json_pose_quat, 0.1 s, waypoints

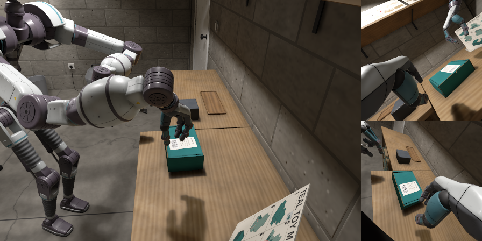R 907 -272 1066, -9 -6 -99, 43 90 -10, 40, tips 21 28 153, 30 89 155, 5 88 155. L 684 15 1016, 58 3 -82, -82 -4 -58, 23, tips 21 -28 153, 22 -88 155, 9 -55 93. Base. Camera 1114 -966 1568, -22 83 -51, 97 26 1
{"right": {"position": [0.907, -0.272, 1.066], "rotation": [0.038, -0.225, -0.973, 0.041], "gripper": 0.040, "thumb": [0.021, 0.028, 0.153], "index": [0.030, 0.089, 0.155], "middle": [0.005, 0.088, 0.155]}, "left": {"position": [0.684, 0.015, 1.016], "rotation": [0.221, -0.691, 0.657, -0.207], "gripper": 0.023, "thumb": [0.021, -0.028, 0.153], "index": [0.022, -0.088, 0.155], "middle": [0.009, -0.055, 0.093]}, "base": [0.000, 0.000, 0.000]}

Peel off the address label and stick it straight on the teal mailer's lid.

{"done": true}
